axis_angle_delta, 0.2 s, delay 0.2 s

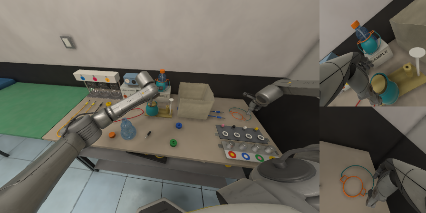R 447 -785 73, 0 1 -100, 41 -91 -1, 22, tips 15 24 122, 17 78 123, 7 47 80, -11 43 71. L 719 -165 131, 0 0 -100, -92 40 0, 92, tips 10 3 134, 25 -105 136, 6 -105 135, -11 -106 131. Base. Head -18 42. Camera 135 -30 602, 71 -23 -67, -31 -95 0

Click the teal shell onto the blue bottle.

right position: 0.1 0.0 -4.4; rotation: -0.93 -0.05 -0.36 0.1; gripper: 2.1; thumb: -0.1 0.0 0.0; index: 0.0 0.0 0.0; middle: 0.0 0.0 0.0; ring: 0.0 0.0 0.0
left position: 0.0 0.0 0.0; thumb: 0.0 0.0 0.0; index: 0.0 0.0 0.0; middle: 0.0 0.0 0.0; ring: 0.0 0.0 0.0
base: 0.0 0.0 0.0
